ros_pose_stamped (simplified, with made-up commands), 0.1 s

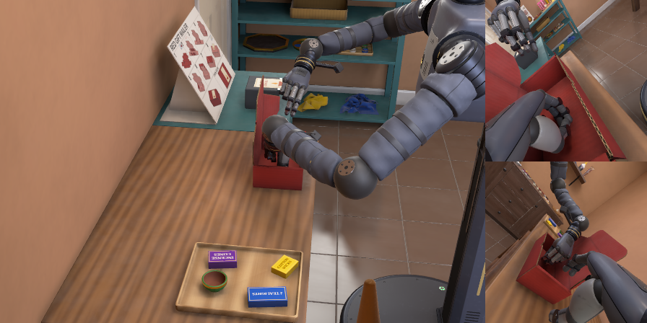R 467 -185 911, 27 38 -89, 4 91 40, 69, tips 15 5 125, 24 89 125, 6 89 126, -10 40 66, -22 39 60. L 475 12 813, 0 -1 -100, -2 100 -1, 0, tips 18 -53 113, 22 -59 121, 5 -58 119, -10 -41 61, -21 -40 55. Base. Camera 360 1553 1763, 13 -85 -51, -99 -15 0
right_pose: {position: {x: 0.4674, y: -0.1851, z: 0.9112}, orientation: {x: 0.046, y: 0.970, z: 0.202, w: 0.128}}
right_gripper: {position: 0.0689}
right_thumb: {thumb_x: 0.0153, thumb_y: 0.0049, thumb_z: 0.1247}
right_index: {index_x: 0.0241, index_y: 0.0888, index_z: 0.1253}
right_middle: {middle_x: 0.0061, middle_y: 0.0889, middle_z: 0.1257}
right_ring: {ring_x: -0.0097, ring_y: 0.0398, ring_z: 0.0661}
right_little: {little_x: -0.0216, little_y: 0.0390, little_z: 0.0598}
left_pose: {position: {x: 0.4748, y: 0.0120, z: 0.8127}, orientation: {x: -0.012, y: 1.000, z: -0.007, w: 0.000}}
left_gripper: {position: 0.0000}
left_thumb: {thumb_x: 0.0176, thumb_y: -0.0527, thumb_z: 0.1134}
left_index: {index_x: 0.0224, index_y: -0.0589, index_z: 0.1208}
left_middle: {middle_x: 0.0053, middle_y: -0.0581, middle_z: 0.1188}
left_ring: {ring_x: -0.0096, ring_y: -0.0407, ring_z: 0.0606}
left_little: {little_x: -0.0211, little_y: -0.0402, little_z: 0.0552}
base: {forward: 0.0000, left: 0.0000, turn_left: 0.000}

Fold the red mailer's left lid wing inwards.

right_pose: {position: {x: 0.4520, y: -0.1779, z: 0.9126}, orientation: {x: 0.021, y: 0.978, z: 0.112, w: 0.173}}
right_gripper: {position: 0.0697}
right_thumb: {thumb_x: 0.0154, thumb_y: 0.0051, thumb_z: 0.1246}
right_index: {index_x: 0.0240, index_y: 0.0892, index_z: 0.1251}
right_middle: {middle_x: 0.0061, middle_y: 0.0893, middle_z: 0.1257}
right_ring: {ring_x: -0.0097, ring_y: 0.0398, ring_z: 0.0662}
right_little: {little_x: -0.0212, little_y: 0.0391, little_z: 0.0592}
left_pose: {position: {x: 0.4739, y: 0.0152, z: 0.8064}, orientation: {x: -0.012, y: 1.000, z: -0.005, w: 0.000}}
left_gripper: {position: 0.0064}
left_thumb: {thumb_x: 0.0146, thumb_y: -0.0267, thumb_z: 0.1244}
left_index: {index_x: 0.0234, index_y: -0.0679, index_z: 0.1258}
left_middle: {middle_x: 0.0063, middle_y: -0.0671, middle_z: 0.1258}
left_ring: {ring_x: -0.0096, ring_y: -0.0407, ring_z: 0.0627}
left_little: {little_x: -0.0211, little_y: -0.0402, little_z: 0.0572}
